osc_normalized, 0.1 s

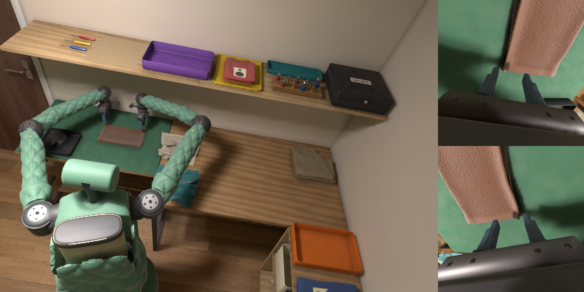R 828 -248 75, -18 7 -98, 92 -33 -20, 48. L 912 -8 75, -19 7 -98, -92 33 20, 48. Base. Camera -694 -215 1547, 63 -27 -73, -24 -96 15

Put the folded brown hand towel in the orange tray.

[0.006, 0.041, -0.031, -0.010, -0.027, 0.000, 0.13, -0.023, -0.036, -0.027, -0.006, -0.013, 0.000, 0.13, 0.000, 0.000, 0.000]
